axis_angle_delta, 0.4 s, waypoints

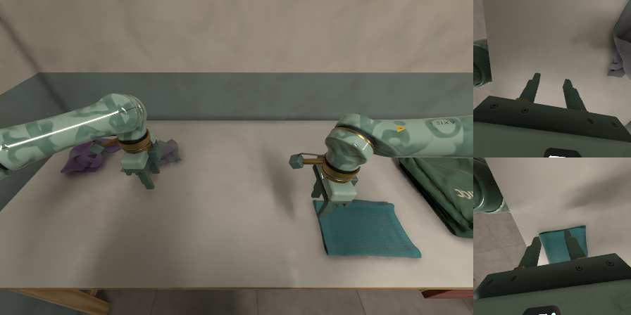R 410 -209 973, -1 0 -100, 100 -1 -1, 46. L 494 237 973, 0 0 -100, 100 1 0, 46. Base. Head 0 45. Camera 135 1 1412, 71 0 -71, 0 -100 0

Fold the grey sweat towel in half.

right position: 0.0 -0.1 -0.1
left position: 0.0 -0.1 0.0
base: 1.2 9.3 0.0
head: 0.0 0.1
